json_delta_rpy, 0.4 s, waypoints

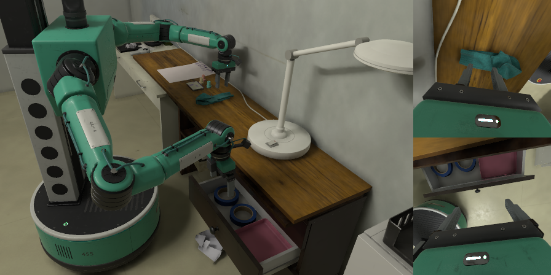R 539 -358 304, 8 4 -100, 40 -92 0, 106. L 617 307 368, -5 -4 -100, -87 -48 6, 44. Camera 401 -1255 1080, 8 83 -55, 100 -8 2

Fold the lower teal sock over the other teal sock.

{"right": {"position": {"x": -0.1, "y": 0.1, "z": 0.1}}, "left": {"position": {"x": 20.3, "y": 11.0, "z": -15.7}, "rotation": {"roll": -0.4, "pitch": 0.8, "yaw": -2.0}, "grip": 0.27}}
